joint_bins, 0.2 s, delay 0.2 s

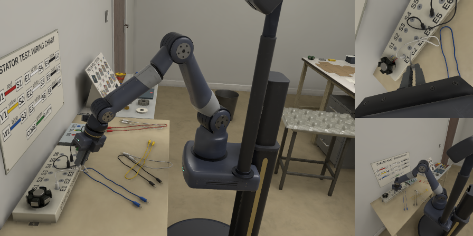R joints -28 39 83 -14 38 75, 565 236 138, 39 4 -92, -55 -79 -27, 10. Torso joints 508. Base. Camera 274 1225 794, -4 -91 -42, -100 2 7

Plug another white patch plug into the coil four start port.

140 136 128 70 109 137 1 128 128 128 128
